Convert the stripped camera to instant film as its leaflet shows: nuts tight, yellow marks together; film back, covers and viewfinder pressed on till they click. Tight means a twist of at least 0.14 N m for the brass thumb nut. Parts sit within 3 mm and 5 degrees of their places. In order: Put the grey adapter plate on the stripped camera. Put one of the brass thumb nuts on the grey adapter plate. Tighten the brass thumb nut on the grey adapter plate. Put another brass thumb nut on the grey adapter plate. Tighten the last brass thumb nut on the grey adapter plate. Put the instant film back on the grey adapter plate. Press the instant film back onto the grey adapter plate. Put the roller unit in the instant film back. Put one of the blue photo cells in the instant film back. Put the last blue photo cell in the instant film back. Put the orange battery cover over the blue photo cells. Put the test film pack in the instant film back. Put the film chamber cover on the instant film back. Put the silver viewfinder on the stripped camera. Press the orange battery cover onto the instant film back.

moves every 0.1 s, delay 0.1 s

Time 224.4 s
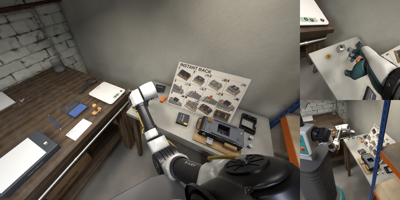C545 R500644390501600500499500600035t515522625i524571625m507571625r490540566l479539560e521621293 E474546

R491502502500481500500
R490503502500481500500
R489503502500481500500
R488503502500481500500
R488503503501481500500
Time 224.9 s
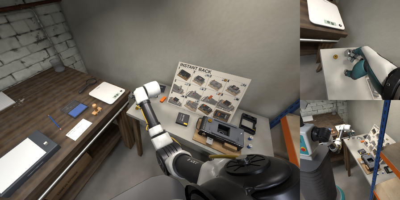C545 R496646392500600500465500594035t515522625i524571625m507571625r490540566l479539560e525620296 E474546

R488504503500481501500
R487504504500480501500
R486505504500481500500
R485506504500481500500
R484505504501482500500
